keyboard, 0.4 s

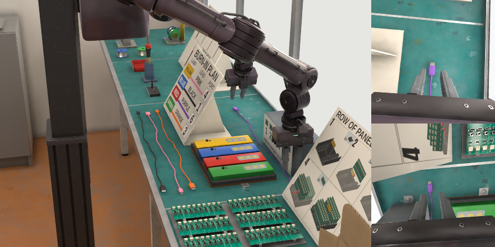R 302 854 1612, 0 100 -2, -98 0 -22, 24. L 187 852 2174, -9 91 41, 98 0 22, 28. Base. Camera 917, 0 41 91, 100 1 0

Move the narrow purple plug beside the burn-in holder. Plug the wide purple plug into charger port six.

R> d8 f38 i1 L> a1 f38 w1 i3 j1
